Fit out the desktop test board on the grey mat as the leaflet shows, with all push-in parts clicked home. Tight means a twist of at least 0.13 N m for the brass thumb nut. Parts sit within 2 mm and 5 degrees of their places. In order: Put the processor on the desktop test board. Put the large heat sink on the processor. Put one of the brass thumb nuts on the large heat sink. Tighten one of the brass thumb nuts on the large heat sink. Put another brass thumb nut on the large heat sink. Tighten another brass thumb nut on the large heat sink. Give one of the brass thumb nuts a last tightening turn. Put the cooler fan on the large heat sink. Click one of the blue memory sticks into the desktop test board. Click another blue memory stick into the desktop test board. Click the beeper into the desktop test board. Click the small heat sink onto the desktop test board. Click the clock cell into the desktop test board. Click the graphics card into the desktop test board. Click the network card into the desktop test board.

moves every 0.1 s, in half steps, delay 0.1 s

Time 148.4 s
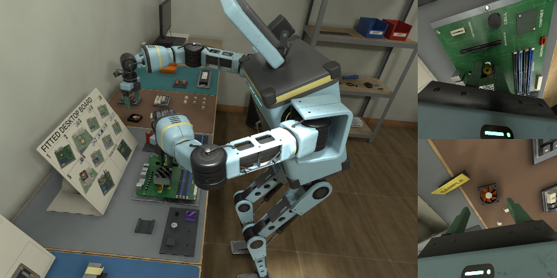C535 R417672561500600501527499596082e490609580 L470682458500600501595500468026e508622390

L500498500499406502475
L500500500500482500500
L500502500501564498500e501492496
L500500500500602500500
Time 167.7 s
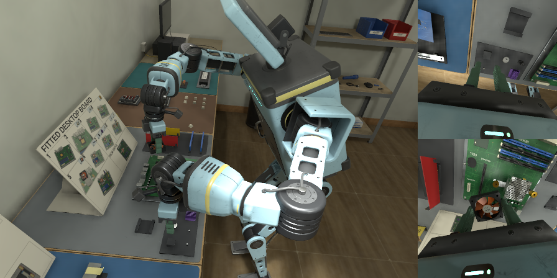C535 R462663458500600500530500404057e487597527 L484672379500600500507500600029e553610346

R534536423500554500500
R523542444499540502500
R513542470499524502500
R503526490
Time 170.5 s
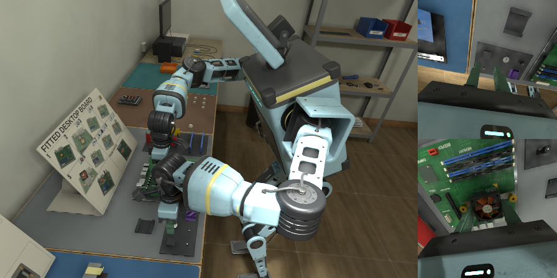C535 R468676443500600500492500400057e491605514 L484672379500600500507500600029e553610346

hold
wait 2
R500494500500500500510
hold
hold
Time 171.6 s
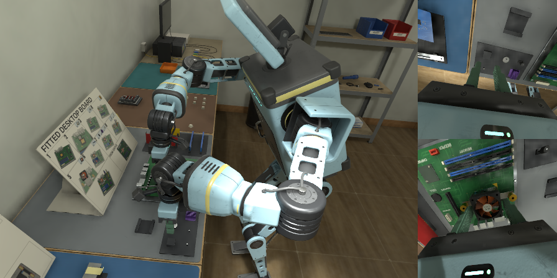C535 R468675443500600500492500400067e491605514 L484672379500600500507500600029e553610346

R504452511500492500495
R512442537500476500500
R521450561500460500495
R525462572500454500500
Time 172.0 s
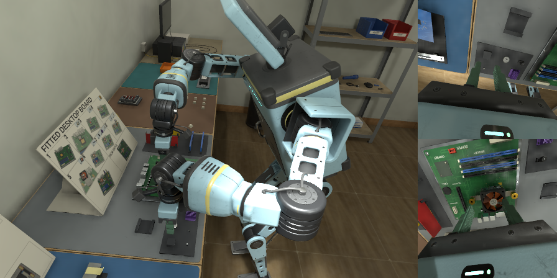C535 R471664450500600500510500400057e488597524 L484672379500600501507499600029e553610346

R527476576501450498495
R529486578501448498500
R527492576501448498495e494484576
R527498576501450498500
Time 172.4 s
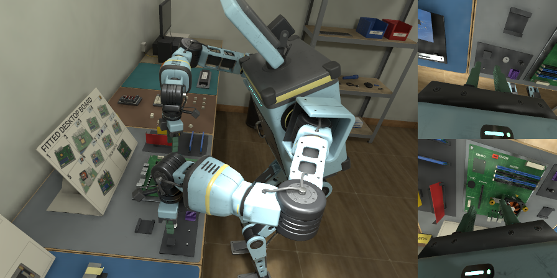C535 R477660467500600500546500411047e486593542 L484672379500600501507499600029e553610346

R527502576501450498495
R527506576500450500500
R527510576500450500495
R527514576501450498500
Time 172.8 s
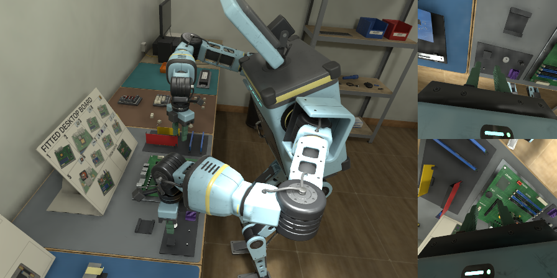C535 R483661484500600499576500435037e486593559 L484672379500600501507499600029e553610346

R526518578503450500495
R526524578501450498500
R527532576501450498495e520516573
R527544574501450498500e522516567
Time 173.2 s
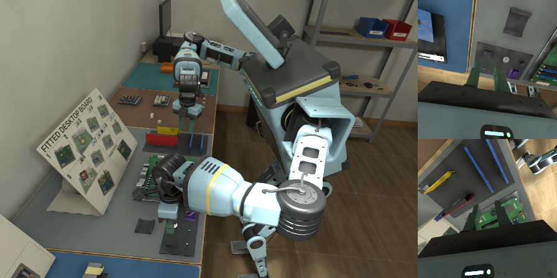C535 R489667501500600500595500469027e489596575 L484672379500600501507499600029e553610346

R524552567500456500500
R516556545500470500500
R509552525503484500500
R502528507
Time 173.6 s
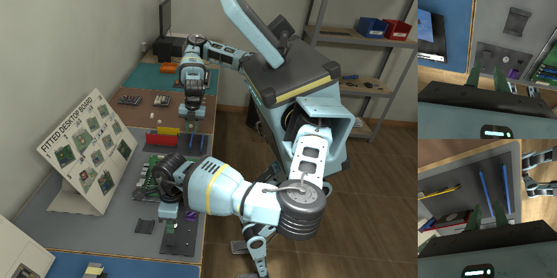C535 R493678511500600500600500492027e492602584 L484672379500600500507500600029e553610346

R500508500500500500500
hold
R499500502500500500500
hold
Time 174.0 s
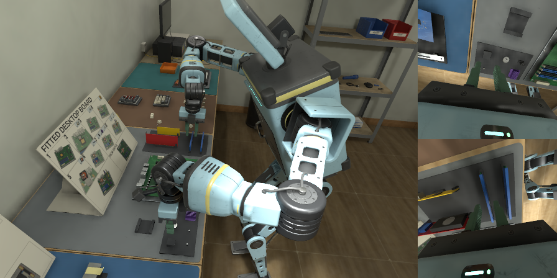C535 R493679511500600500600500493027e492603584 L484672379500600500507500600029e553610346

R500502500
R500516500
R502534501
R502540501
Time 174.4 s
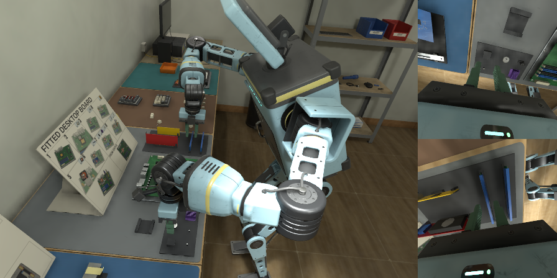C535 R493683512500600501600500493027e492605584 L484672379500600500507500600029e553610346

R501538498
R501524498
R500512500
hold
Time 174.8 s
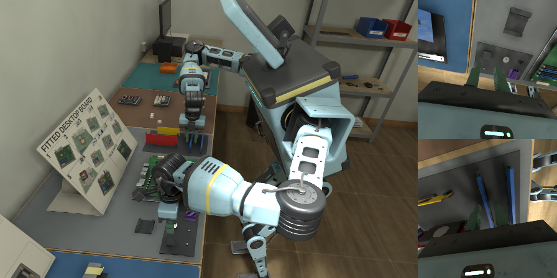C535 R493689512500600501600500493027e491608583 L484672379500600500507500600029e553610346

hold
R500500500498500499473
hold
hold
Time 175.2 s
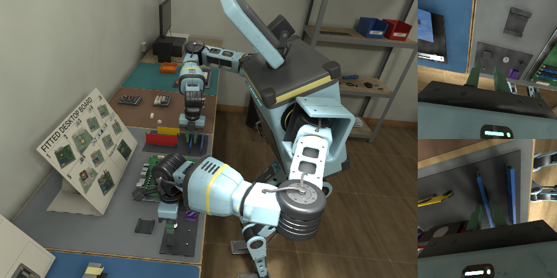C535 R493689512501600500600499493009e491609584 L484672379500600500507500600029e553610346

hold
hold
hold
R500474500
R500448497e503464500
